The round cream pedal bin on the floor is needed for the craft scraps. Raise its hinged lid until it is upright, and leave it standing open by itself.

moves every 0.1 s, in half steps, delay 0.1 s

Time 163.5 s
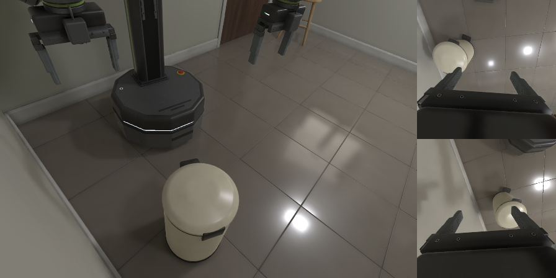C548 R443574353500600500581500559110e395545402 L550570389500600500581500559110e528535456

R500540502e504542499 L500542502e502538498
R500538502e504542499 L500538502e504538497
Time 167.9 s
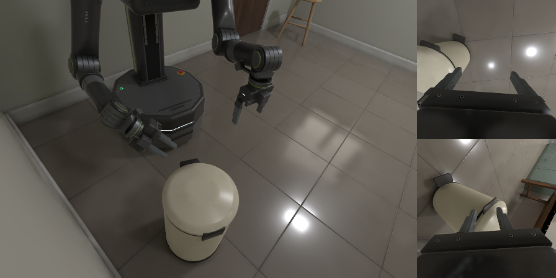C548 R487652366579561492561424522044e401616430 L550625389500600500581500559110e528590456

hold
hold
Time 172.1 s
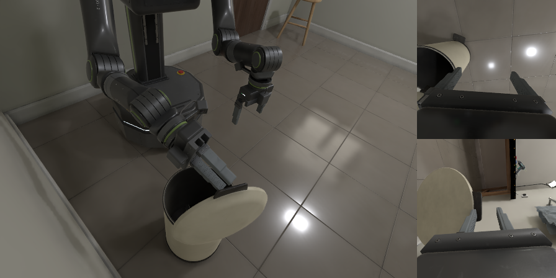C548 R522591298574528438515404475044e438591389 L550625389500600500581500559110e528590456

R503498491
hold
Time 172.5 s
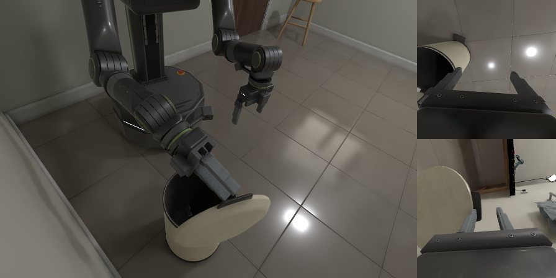C548 R522591295572527436513404474044e439590388 L550625389500600500581500559110e528590456

hold
R488488522
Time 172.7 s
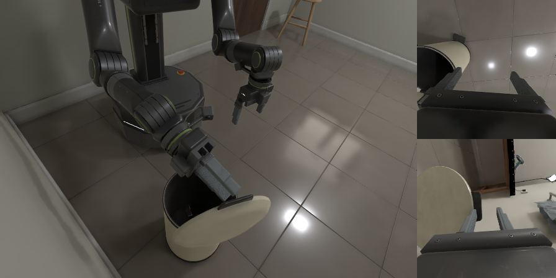C548 R522592295572527436513404474044e440590388 L550625389500600500581500559110e528590456

R475476543500500500532
R463466557
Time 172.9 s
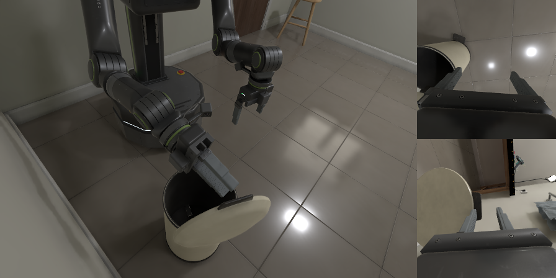C548 R520589300572527436513404474044e436593390 L550625389500600500581500559110e528590456

R459460566
R463464559
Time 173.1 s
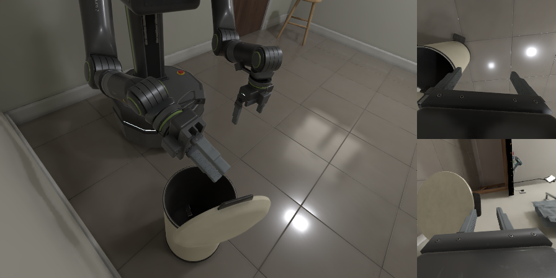C548 R515585307572527436513404474048e431597393 L550625389500600500581500559110e528590456

R473474545
R488486524
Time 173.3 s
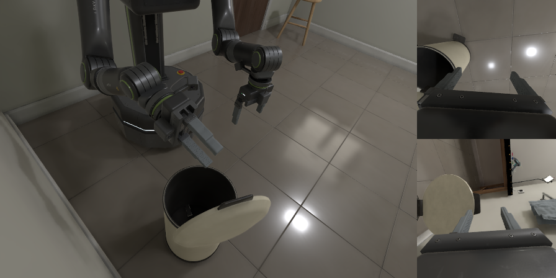C548 R512583311572527436513404474070e429598394 L550625389500600500581500559110e528590456

hold
hold
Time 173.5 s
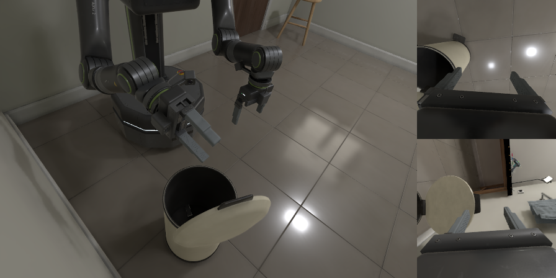C548 R511582313572527436513404474076e427599395 L550625389500600500581500559110e528590456

hold
hold
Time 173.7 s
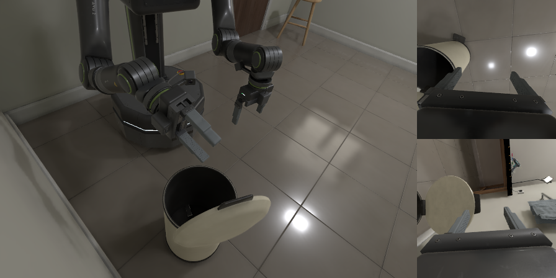C548 R512582313572527437513404474076e427599395 L550625389500600500581500559110e528590456

hold
hold
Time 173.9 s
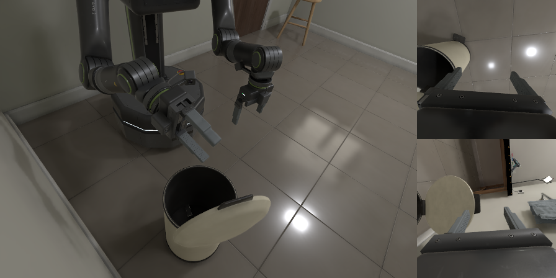C548 R512582312572527437513404474076e427599395 L550625389500600500581500559110e528590456

hold
hold
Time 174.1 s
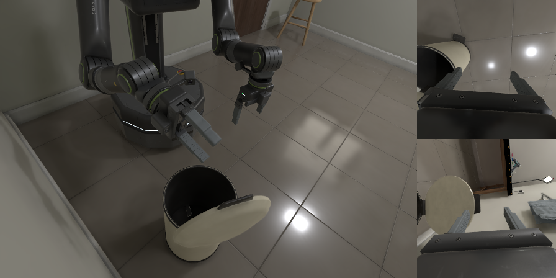C548 R512582312572527437513404474076e427599395 L550625389500600500581500559110e528590456

done
